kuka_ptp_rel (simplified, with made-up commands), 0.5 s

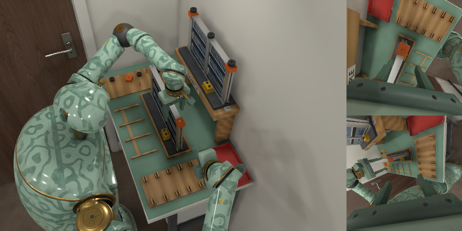R joints 109 59 -73 113 -76 87 -150, 433 -141 326, -3 70 -71, 4 -71 -70, 69. L joints 126 37 -98 111 -106 111 -42, 445 143 245, 0 2 -100, -98 -19 -1, 58. Torso joints 261. Base. Camera 176 -625 1259, 20 58 -79, 95 -32 1

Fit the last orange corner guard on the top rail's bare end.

L: PTP_REL {A1 1.26, A2 14.34, A3 0.09, A4 11.13, A5 -2.02, A6 2.95, A7 16.63}
